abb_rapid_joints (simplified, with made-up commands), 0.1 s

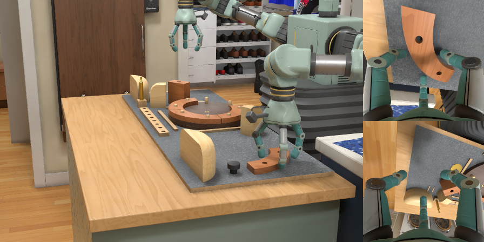R joints 120 62 -96 105 -121 135 99, 424 -356 202, 0 0 -100, 25 97 0, 78, tips 0 -47 147, 41 24 146, -41 23 147. L joints 102 77 -101 105 -122 109 -56, 413 463 34, 0 0 -100, 66 -75 0, 77, tips 0 47 147, 41 -23 146, -40 -23 147. Torso joints 280. Base. Camera 975 1565 479, -26 -93 -28, -96 27 0
T_ROB_R: MoveAbsJ [120.0,61.7,-95.5,104.7,-120.9,135.1,98.9], v10, fine, tool0;
T_ROB_R: g_MoveTo 78.1;
T_ROB_R: Set_thumb [0.0,-46.7,146.9];
T_ROB_R: Set_index [41.2,23.9,146.5];
T_ROB_R: Set_middle [-40.6,23.4,146.6];
T_ROB_L: MoveAbsJ [102.1,76.9,-101.3,104.9,-122.3,109.1,-56.1], v10, fine, tool0;
T_ROB_L: g_MoveTo 77.4;
T_ROB_L: Set_thumb [0.0,46.6,146.7];
T_ROB_L: Set_index [40.8,-23.5,146.2];
T_ROB_L: Set_middle [-40.2,-23.3,146.6];
Set_torso [279.7];
Set_base [0.0,0.0,0.0];

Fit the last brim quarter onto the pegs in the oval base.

T_ROB_R: g_MoveTo 78.4;
T_ROB_R: Set_thumb [0.0,-46.8,146.3];
T_ROB_R: Set_index [41.1,23.7,146.4];
T_ROB_R: Set_middle [-40.1,23.5,146.3];
T_ROB_L: MoveAbsJ [101.1,77.0,-101.4,104.9,-122.1,107.7,-55.4], v60, fine, tool0;
T_ROB_L: g_MoveTo 77.7;
T_ROB_L: Set_thumb [0.0,46.7,146.7];
T_ROB_L: Set_index [41.1,-23.6,146.2];
T_ROB_L: Set_middle [-40.5,-23.5,146.6];
Set_base [0.1,0.0,0.0];
